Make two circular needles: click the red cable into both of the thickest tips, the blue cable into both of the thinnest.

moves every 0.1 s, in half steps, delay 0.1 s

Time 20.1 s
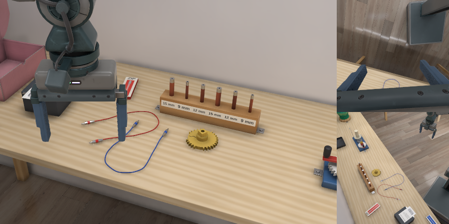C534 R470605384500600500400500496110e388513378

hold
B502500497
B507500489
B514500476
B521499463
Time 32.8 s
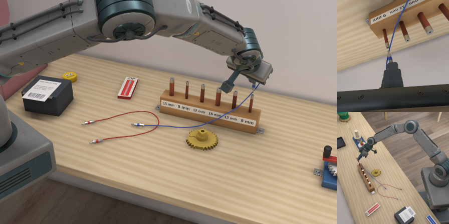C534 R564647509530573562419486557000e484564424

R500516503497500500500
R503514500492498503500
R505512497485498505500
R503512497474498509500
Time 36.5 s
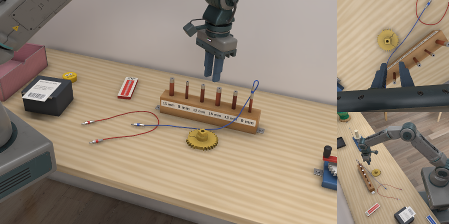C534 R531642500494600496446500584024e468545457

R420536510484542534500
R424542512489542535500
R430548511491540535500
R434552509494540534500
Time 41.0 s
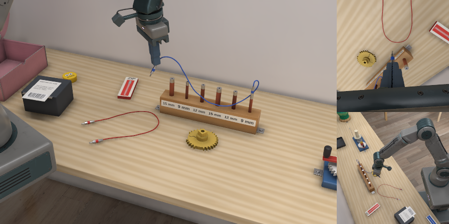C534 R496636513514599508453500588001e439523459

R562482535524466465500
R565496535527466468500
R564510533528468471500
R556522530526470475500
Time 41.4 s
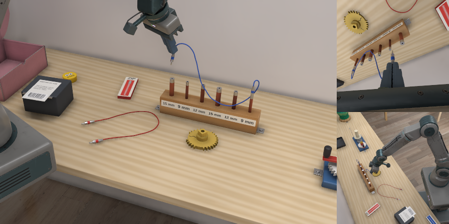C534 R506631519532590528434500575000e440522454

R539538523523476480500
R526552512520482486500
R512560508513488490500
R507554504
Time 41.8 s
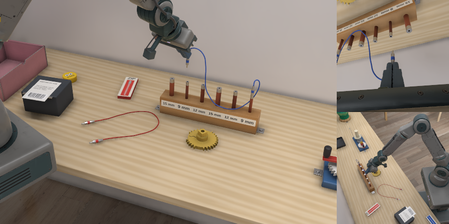C534 R517638525539576553419500559000e456530447

R500532503
hold
hold
hold
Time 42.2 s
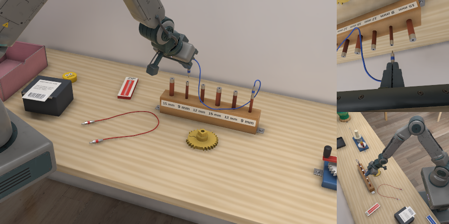C534 R518646526539574555418500557000e461535448

hold
hold
R498504499496500502500
R495508496489500504500
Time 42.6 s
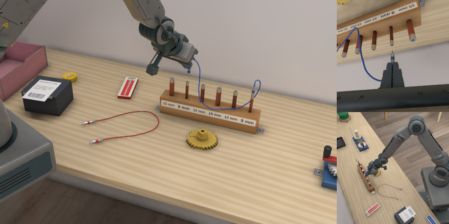C534 R518646526539574555418500557000e461535448

R496508499
R498508499
R501514498
R500516500499500502500
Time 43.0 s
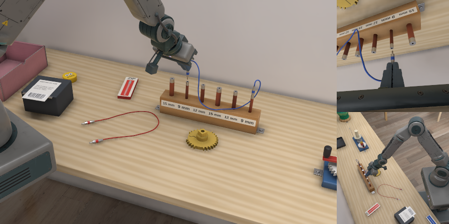C534 R517647525538577552418502557000e460534451

R497514500495500503500
R497512497488500508500
R497512497481500516500
R500512500476500519500
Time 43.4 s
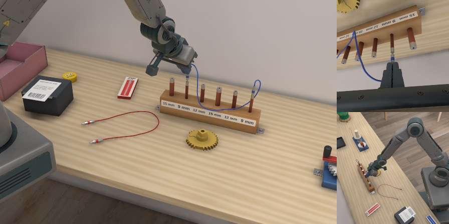C534 R517650525535580548418502557000e460535453

R501514498473500522500
R500516500473500522500e515520523
R498520499473502522500
R498524499475502520500
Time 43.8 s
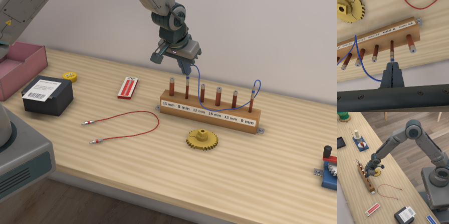C534 R517651525525590535417501556000e461537457

R497526500483500514500
R498530499
R498532496
R497528497
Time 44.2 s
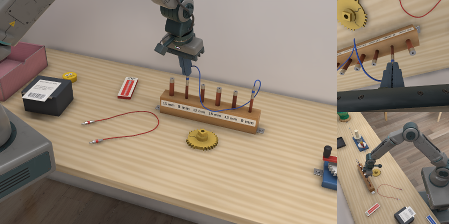C534 R517652525516596523418500557000e463540461

R498512499
R498496499
R500492500
hold
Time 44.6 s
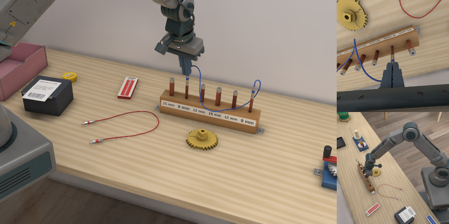C534 R517652525515596522418500557000e462540460

R500498500
hold
hold
hold
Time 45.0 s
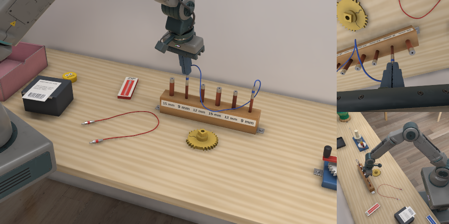C534 R517651525514597522418500557000e462540460

hold
R500500500500500500524
hold
hold
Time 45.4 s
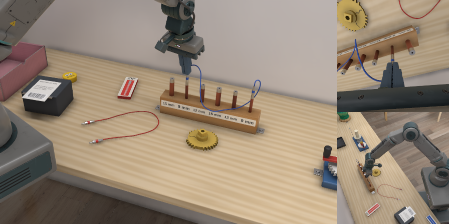C534 R517651525514597522418500557000e462539460

hold
hold
hold
R479488485
R454480471499500502500
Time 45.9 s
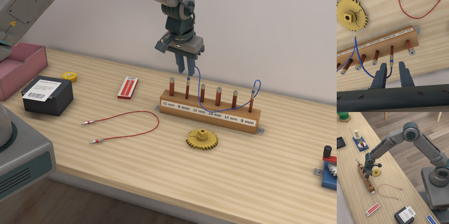C534 R517651525514597522418500557024e462540460

R429484469492504506500
R416500475484508513500
R409512483475512520500
R408518487468516525500
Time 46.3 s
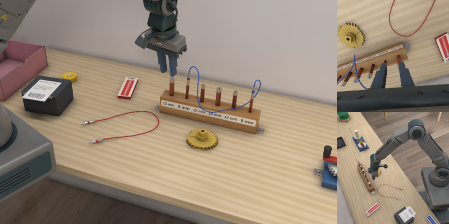C534 R501649518509599513420499560024e454532459

R411524490464518530500
R410532494463518534500
R410538494464518535500
R412540495466518537500
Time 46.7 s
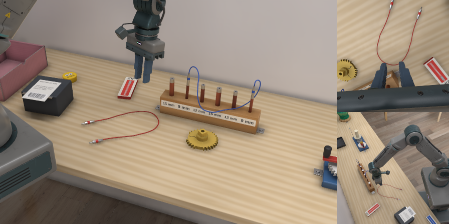C534 R481655516486598487429500570024e452535469

R415544495467518538500
R420548498470518538500
R432550497474516536500e541574535
R442548497478514531500e539572528
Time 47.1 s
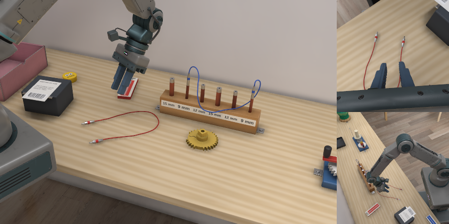C534 R463664515458585468439500579024e458547480

R453548497482512527500e535568524
R459548496486510520500
R470550495492506512500
R480544496
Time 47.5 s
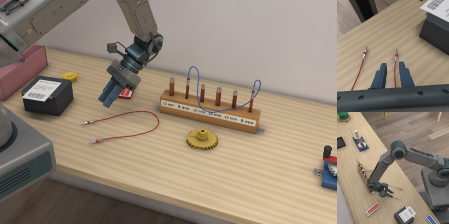C534 R454674514442572462445500584024e465562486

R490526497
R496508499500500500500
hold
hold
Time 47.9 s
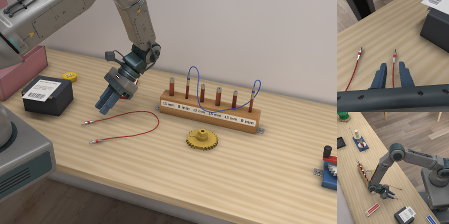C534 R451680513440571462446500584024e467566487

R488520492
R475540486
R476540488
R487526494
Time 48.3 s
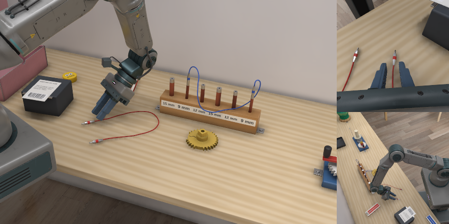C534 R448685511440570462446500584024e467568488

R495516496
R500508500
R500506500
R500506500500502500476
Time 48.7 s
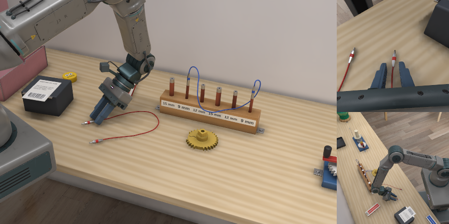C534 R447687511440570462446500584024e468571489

hold
hold
hold
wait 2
R506478502501498496500
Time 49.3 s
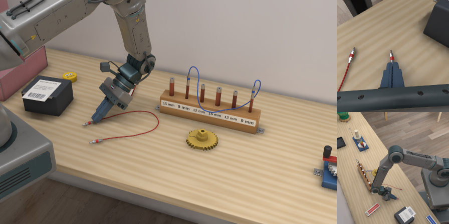C534 R447687511440570462447499585000e468571489

R516450509504496493500
R528434519511492484500
R539440525518486473500
R549448532524482465500
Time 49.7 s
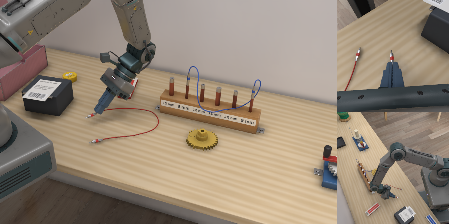C534 R450679513445575463444500583000e464562487

R555456534528480464500
R561460534531480464500
R564464536533480462500
R565466538534478463500
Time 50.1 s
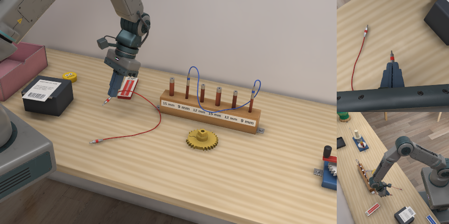C534 R460670520469591473434499575000e455546483

R567468536536478465500
R569470533537480469500
R571468531539478470500
R569466530539478470500
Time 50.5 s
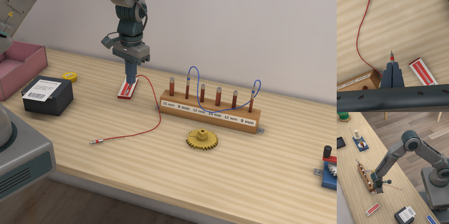C534 R474663528497600496423500563000e449537477

R567462526540480471500
R567458518543480474500
R565454511544478477500
R558454503539480479500
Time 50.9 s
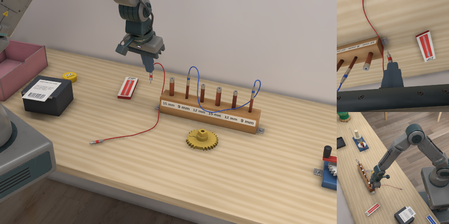C534 R489655534516595527414500550000e451532466

R549456495536484483500
R543458484530486486500
R541466474525488490500
R528498477515494495500
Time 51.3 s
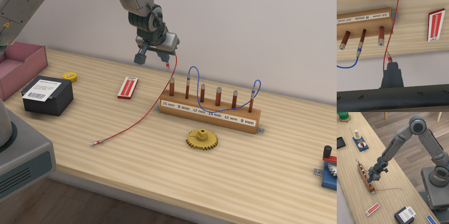C534 R501645534523580555407500538000e461534445

R516528485507498498500
R504526495
R500510497
hold
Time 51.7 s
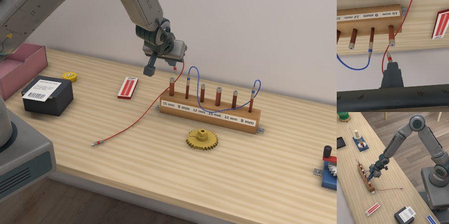C534 R507646530523573564406500534000e467539437

hold
hold
hold
R497504500505500510500
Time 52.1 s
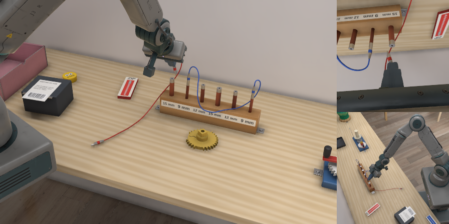C534 R506646530523573564406500534000e467539437

R496506502512500520500
R500506497513500525500
R497502497512500523500
R496500502507500514500
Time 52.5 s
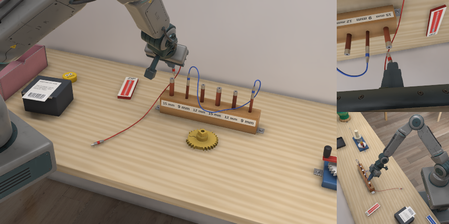C534 R506647530514572568407487534000e474548427

hold
hold
hold
R498500499502500501500
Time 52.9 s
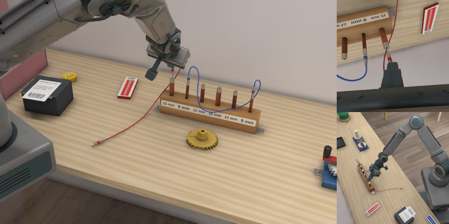C534 R506647530510570570408480533000e477552422

hold
R498502499
R497506500
R499512502
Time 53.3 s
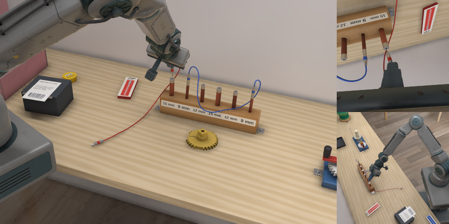C534 R505647530510570571408479533000e477553421

R500516500497500500500
R503514500490498499500
R504510498482498500500
R504510498474498499500
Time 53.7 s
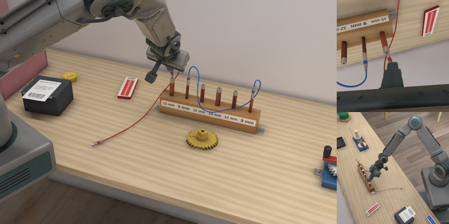C534 R505650530509572569408481533000e477552424

R503510500472498499500e480470560
R500510500472498499500
R501510498470498501500
R501512498470498501500
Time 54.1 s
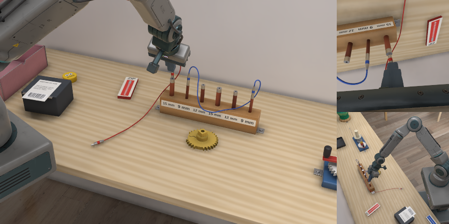C534 R506651530509583555407488534000e473546435

R500512500472498499500
R500510497473498501500
R500512497476498500500
R501514496477500499500
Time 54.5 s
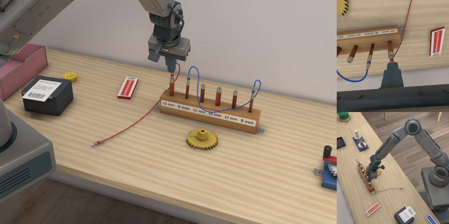C534 R506652530508592537406495534000e469543446

R498518496479500500500
R498524496
R498528493
hold
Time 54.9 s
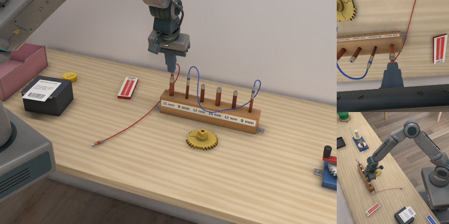C534 R506652530509596526406500534000e467542452

R497522495
R498506496
R498492496
R498492499
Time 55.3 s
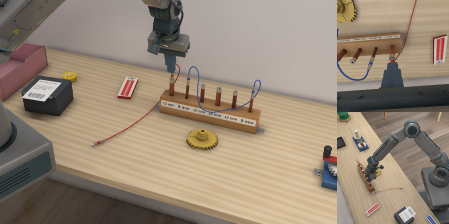C534 R506652529509596526406500534000e467542452

R500496500
R500498500
hold
hold
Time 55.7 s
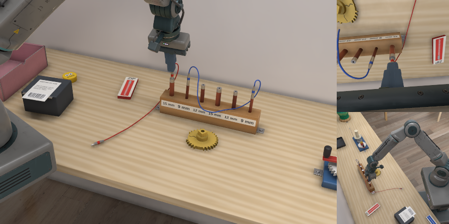C534 R505651529508596525406499534000e467541452

hold
R500500500500500500524
hold
hold
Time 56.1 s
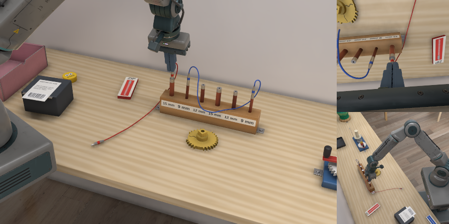C534 R505651529508596525406499534014e467541452

hold
hold
hold
R484490476
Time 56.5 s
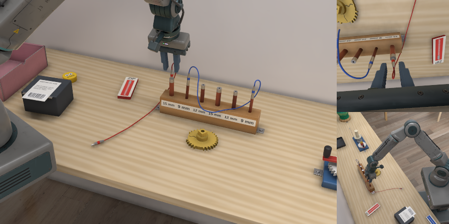C534 R505651529508596525406499534024e467541452

R468480451497500500500
R453484438490506505500
R443500441481512510500
R442514445470518514500e477484517
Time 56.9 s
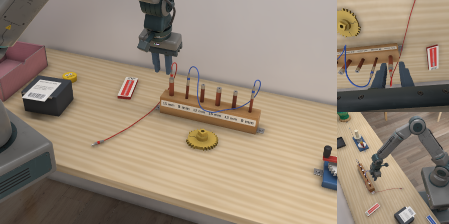C534 R498648518507598520407499537024e461535447

R441520449462524517500
R441526452461526521500
R440530454459526526500
R441536455460526529500
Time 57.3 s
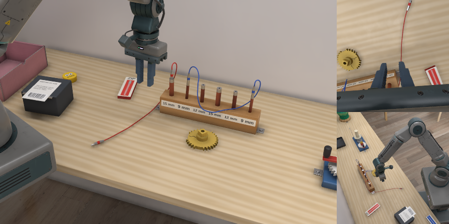C534 R485653507495600492415499553024e458533453

R441542458462526528500
R443546462464526530500
R446548464466526531500
R454548468470524532500e551570520
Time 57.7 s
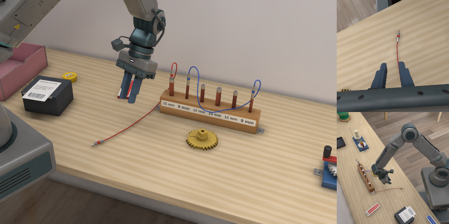C534 R472662498470590468427500568024e464542461

R461548472474522530500
R467548477478520526500
R472548481485514521500
R478548486491508513500
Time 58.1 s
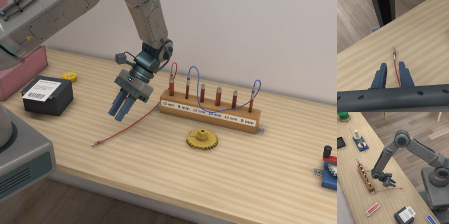C534 R464672492447574459439500579024e474557465

R484544489
R490526494
R496508499
R500500500500500500500
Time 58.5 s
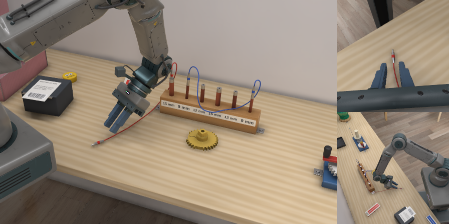C534 R461680490443571458441499581024e478565467

hold
R498504499
R488522492500502500500
R478538486
R479538487500502500500
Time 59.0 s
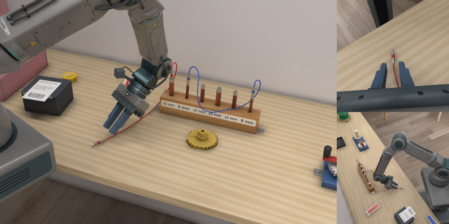C534 R461680490443571459441499581024e478566468

R488526492
R495516496
R500510500
R500508500498500499476
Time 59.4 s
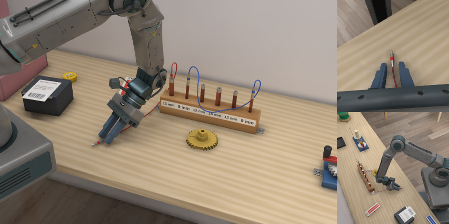C534 R457687487442570459442499582024e480569468

hold
hold
hold
hold
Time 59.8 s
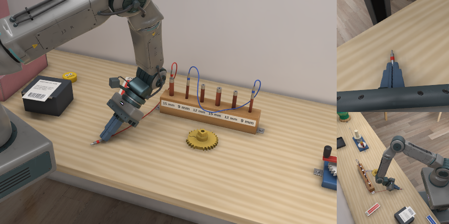C534 R457687488442570459442500582001e479570469

hold
R507478501e496482489
R511446509501500496500
R518418531506496490500
R525408551513494482500
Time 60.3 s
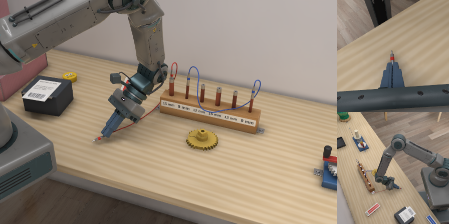C534 R458682489442571459442500582000e478566467

R533406566518494476500
R540410571522492471500
R546416579525490468500
R550420583526490467500e451442492
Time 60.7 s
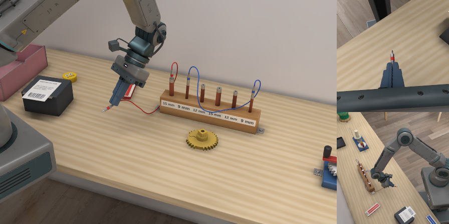C534 R465662502457584467438500579000e467548466

R556424582526490467500e458452490
R562426582529492467500
R566428580530492468500
R574428577530490468500
